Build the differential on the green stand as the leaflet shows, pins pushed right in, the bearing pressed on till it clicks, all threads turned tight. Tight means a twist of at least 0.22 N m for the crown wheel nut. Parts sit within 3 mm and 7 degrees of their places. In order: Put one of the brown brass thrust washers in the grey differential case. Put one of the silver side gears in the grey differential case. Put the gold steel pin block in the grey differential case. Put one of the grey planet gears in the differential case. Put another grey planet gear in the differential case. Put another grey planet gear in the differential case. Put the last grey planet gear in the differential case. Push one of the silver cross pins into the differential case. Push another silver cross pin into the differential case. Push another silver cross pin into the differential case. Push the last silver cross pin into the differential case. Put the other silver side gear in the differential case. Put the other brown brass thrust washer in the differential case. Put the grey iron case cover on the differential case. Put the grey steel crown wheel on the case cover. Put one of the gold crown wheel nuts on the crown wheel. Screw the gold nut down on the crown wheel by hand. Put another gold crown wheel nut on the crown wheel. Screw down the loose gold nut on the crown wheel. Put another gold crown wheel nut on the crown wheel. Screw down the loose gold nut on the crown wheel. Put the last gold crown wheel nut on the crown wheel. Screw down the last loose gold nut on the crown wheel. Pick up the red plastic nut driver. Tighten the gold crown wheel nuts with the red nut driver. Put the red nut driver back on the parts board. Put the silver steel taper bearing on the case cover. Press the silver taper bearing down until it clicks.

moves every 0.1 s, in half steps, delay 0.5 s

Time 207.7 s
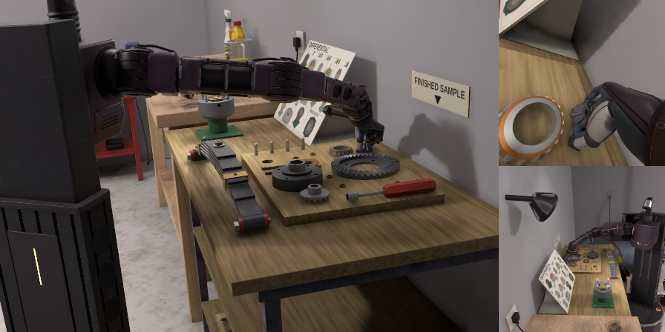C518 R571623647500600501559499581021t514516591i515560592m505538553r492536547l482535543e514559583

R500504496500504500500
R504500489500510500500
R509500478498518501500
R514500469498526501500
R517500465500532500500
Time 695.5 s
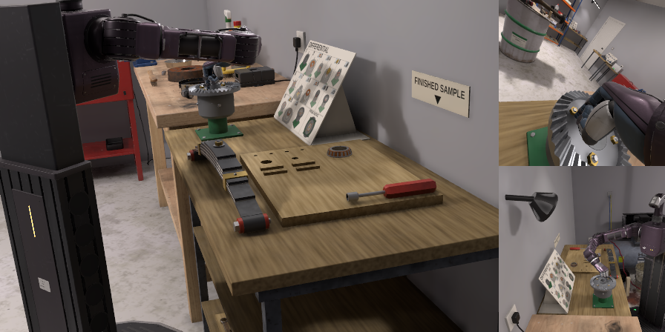C518 R462587732477597503418479554000t518537567i514542605m505537562r492534556l481533550e490548654

R490518511i499504501
R506514508i499503501
R515504508
R520500508i500501500
R521500503i500501500
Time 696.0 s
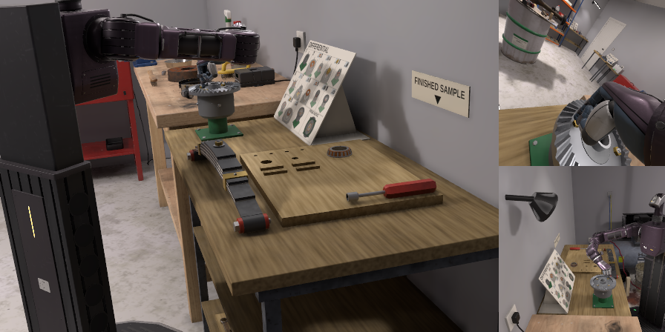C518 R456584731477597502418480553000t518537568i515537604m505537562r492534556l481533550e490547655

R520500490i500499500e506490495
R513498481e510492480
R501498475
R489498472i501496499
R481490474
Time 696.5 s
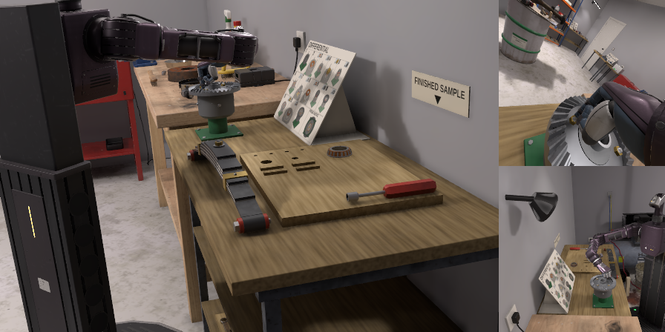C518 R459587734477597502418479553000t518537567i514542605m505537562r492534556l481533550e489549657

R477480475i502491497
R461478488i502490497
R447484496i502490497
R450500497
R482514504i500498499
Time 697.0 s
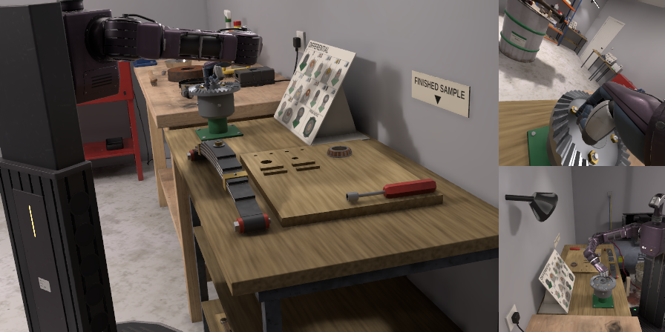C518 R462587732477597504419479554000t518537567i513547606m505537562r492534556l481533550e491547652

R510520515i499502501
R522516518
R522508514i499504501
R523500502
R516498488
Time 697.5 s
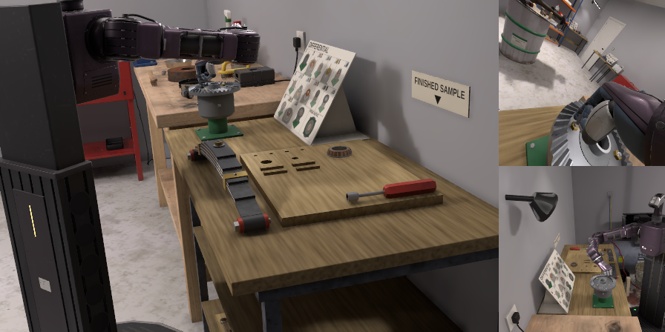C518 R455584731477597503418480553000t518537567i515537603m505537562r492534556l481533550e490548655

R512496479
R501498475i500498499
R489496472
R482488477i500499500e508490485
R486480494
